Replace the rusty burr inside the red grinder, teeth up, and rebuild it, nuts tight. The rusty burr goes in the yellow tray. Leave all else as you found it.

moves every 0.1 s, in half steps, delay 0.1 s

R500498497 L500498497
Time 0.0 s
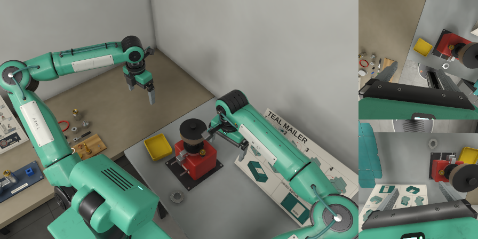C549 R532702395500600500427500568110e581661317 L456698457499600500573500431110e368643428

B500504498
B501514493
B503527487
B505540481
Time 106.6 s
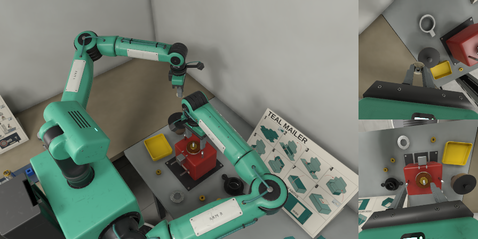C549 R507732427500600500436501577066e554689346 L492729491500600500484500401022e401671506

R493538510500510500500
R498522501502506499500
R498508497
R498502497 L498498497
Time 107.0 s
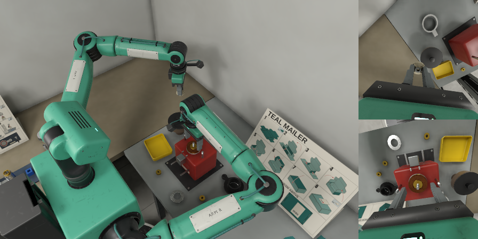C549 R505739430500600500441500581066e552693350 L492729493500600500484500401022e400671507

hold
hold
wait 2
R499498496 L501498494
L502498493
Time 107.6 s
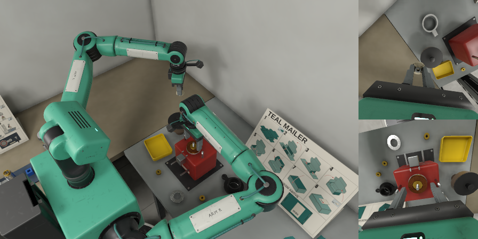C549 R505740430500600500441500581066e552693350 L492729493500600500484500401022e400671507

hold
R500498497
hold
R500500497
R501516494
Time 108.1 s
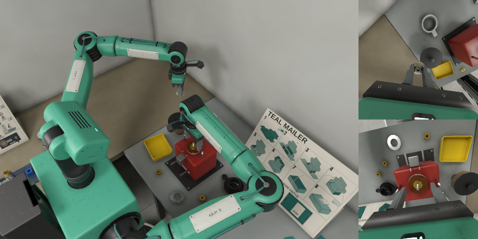C549 R505740430500600500441500581066e552693350 L493730493500600500484500401022e400671507

R501532494
R502528496501500502500
R500512497
R499504498
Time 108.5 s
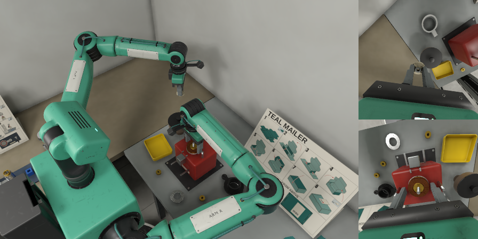C549 R506745429500600500441500581066e553696350 L493730493500600500484500401022e400671507

hold
hold
R500498497500500500460
R500498497500500500460
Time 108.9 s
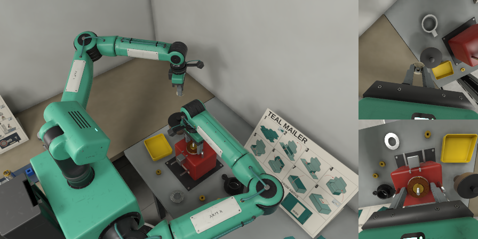C549 R505745429500600500441499581066e553697350 L493730493500600500484500401022e400671507

R499498496500500500460
R499498496500500500490
R500496497500500500490
R500484497500500500490
R500468497
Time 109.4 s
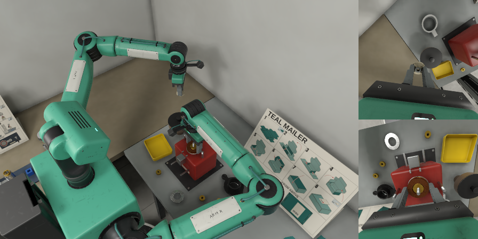C549 R506745429499600500441500581057e553696350 L493730493500600500484500401022e400671507

R496448498
R491432502
R471438514
R449456528
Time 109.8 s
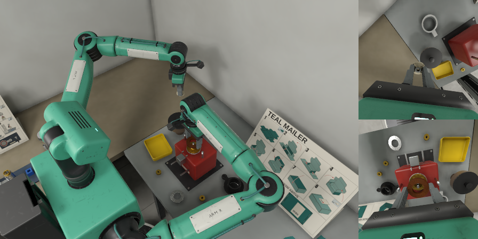C549 R504733430499600500441499581057e551690352 L493729493500600500484500401022e400671507

R429484542e464480566
R418506550
R414526548
R417542546
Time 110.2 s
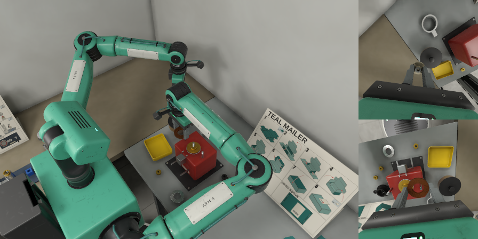C549 R491731438500600500441500581057e545687363 L493729493500600500484500401022e401671507

R425556543
R431566538
R439576532
R449582528
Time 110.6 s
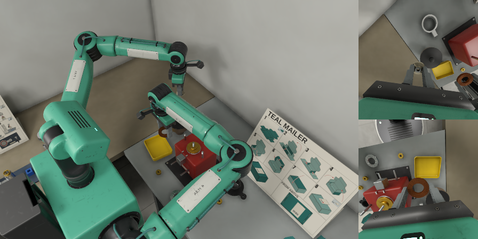C549 R474743448500600500441500581057e535692378 L493730493500600500484500401022e401671507

R463588520
R475586511
R486566505
R494542499
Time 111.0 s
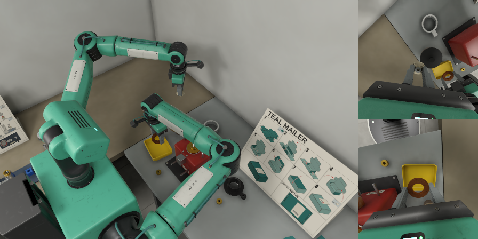C549 R465762454500600500441500581057e529702386 L493730493500600500484500401022e401671507

R498520497
hold
hold
hold
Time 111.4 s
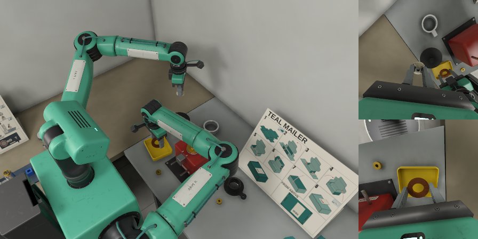C549 R464768454500600500441500581057e528706386 L493730493500600500484500401022e401671507

hold
R500514497
R502534499
R502542499
R500538497500500497500
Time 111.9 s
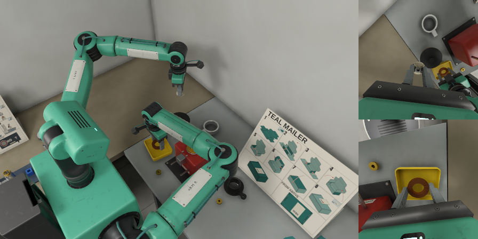C549 R465775454500600500441500581057e528709386 L493730493500600500484500401022e401671507

R499530496
R500520497
R500508497
hold
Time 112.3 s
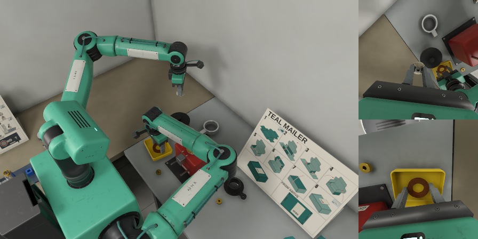C549 R465779454501600500441500581057e527711387 L493729493500600500484500401022e401671507

hold
R500500497
R500500497500500500510
R500500497500500500507
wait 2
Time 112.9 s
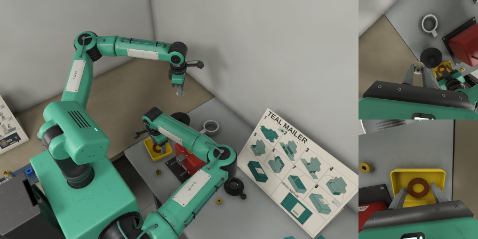C549 R465780454500600500441500581064e528711387 L493730493500600500484500401022e401671507

R499494498
R499482498
R500466497
R502442493
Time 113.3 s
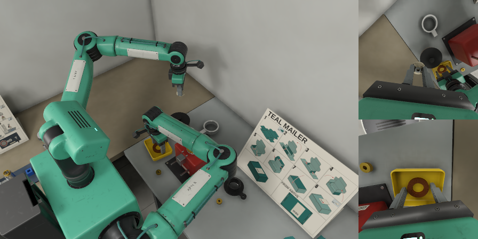C549 R465777454500600500441500581064e528709387 L493730493500600500484500401022e401671507

R504424485
R510424460
R520438433500500500506
R529460412
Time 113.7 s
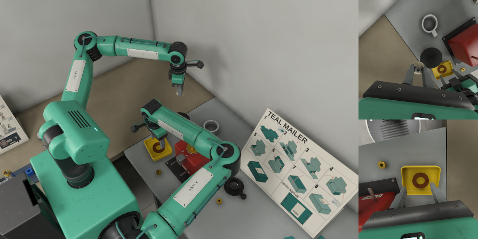C549 R466764450500600500441500581064e531703384 L493730493500600500484500401022e401671507

R531478400
R533494396
R534506394
R532516395
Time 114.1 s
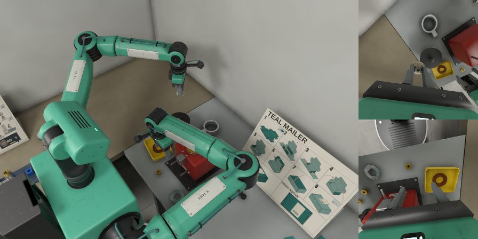C549 R473758431501600501441500581070e543699370 L493729493500600500484500401022e401671507

R532522395
R531528398
R531534400e538516410
R529540407
